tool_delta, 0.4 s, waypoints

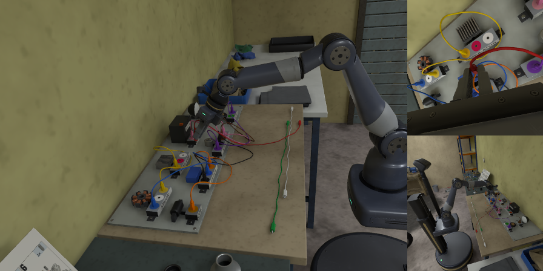R -79 541 1041, -54 84 5, 45 24 86, 12. Base. Camera 684, -5 46 88, 99 11 0

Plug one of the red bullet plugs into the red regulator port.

R530498558498512467488 B500500500
